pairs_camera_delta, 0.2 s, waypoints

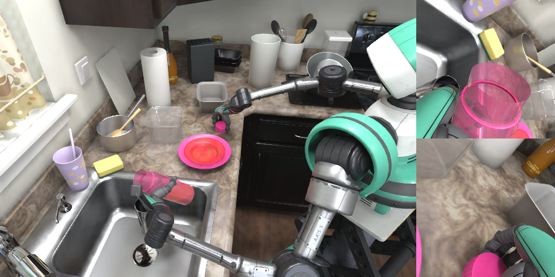R 60 -49 1248, 0 78 63, -62 -50 61, 51, tips 14 14 124, 21 79 125, 4 81 125, -13 74 121, -27 76 109. L -129 131 847, 38 -49 79, 80 -26 -54, 44, tips 15 -15 124, 21 -71 125, 4 -77 125, -12 -81 121, -28 -78 109. Camera 1669, 1 -78 -62

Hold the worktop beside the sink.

R: position x=+1 y=+4 z=+3 rotation rx=-0.3 ry=+0.3 rz=-0.3 grip=-15 thumb thumb_x=+3 thumb_y=+32 thumb_z=-7 index index_x=-1 index_y=-17 index_z=-3 middle middle_x=+1 middle_y=-12 middle_z=-2 ring ring_x=+0 ring_y=-4 ring_z=-1 little little_x=+0 little_y=+0 little_z=+0 | L: position x=-6 y=+14 z=-4 rotation rx=+0.8 ry=+1.8 rz=-3.1 grip=-15 thumb thumb_x=+0 thumb_y=-29 thumb_z=-6 index index_x=+0 index_y=+14 index_z=-3 middle middle_x=-1 middle_y=+9 middle_z=-2 ring ring_x=+1 ring_y=+5 ring_z=-1 little little_x=+2 little_y=+3 little_z=+0
